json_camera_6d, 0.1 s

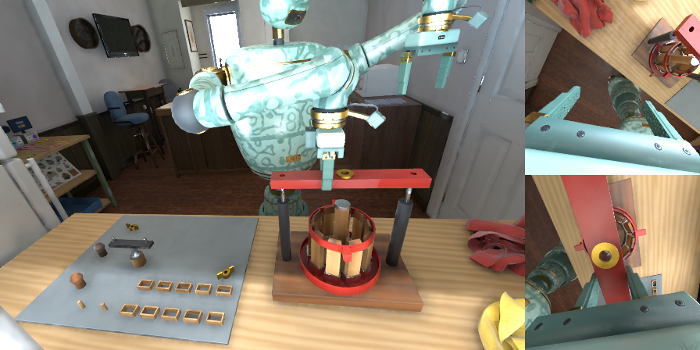R 139 7 515, 8 88 47, -14 48 -87, 44. L 407 -227 599, 9 88 46, -96 21 -21, 110. Base. Camera 543, -9 -88 -47
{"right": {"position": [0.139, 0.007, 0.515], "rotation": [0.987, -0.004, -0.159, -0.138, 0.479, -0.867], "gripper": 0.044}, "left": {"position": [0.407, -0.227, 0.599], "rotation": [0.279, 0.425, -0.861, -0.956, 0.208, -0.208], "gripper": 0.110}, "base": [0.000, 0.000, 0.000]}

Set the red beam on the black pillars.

{"right": {"position": [0.138, 0.014, 0.517], "rotation": [0.986, -0.017, -0.166, -0.138, 0.476, -0.869], "gripper": 0.033}, "left": {"position": [0.407, -0.228, 0.599], "rotation": [0.279, 0.425, -0.861, -0.956, 0.208, -0.208], "gripper": 0.110}, "base": [0.000, 0.000, -0.001]}
